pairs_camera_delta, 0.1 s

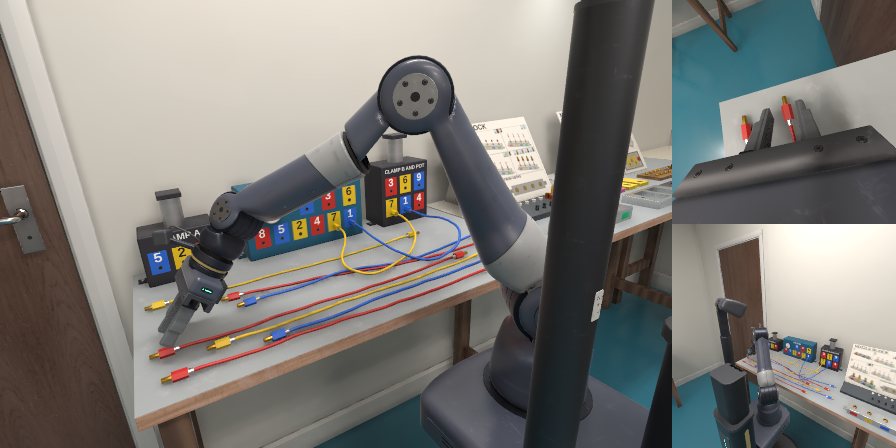R -279 180 628, -51 86 -2, -46 -26 85, 32. Base. Camera 398, -7 -94 -33

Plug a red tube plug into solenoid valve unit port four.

position x=+0 y=+15 z=+6 rotation rx=+0.0 ry=+0.1 rz=+0.0 | base forward=+0 left=+0 turn_left=+0.0
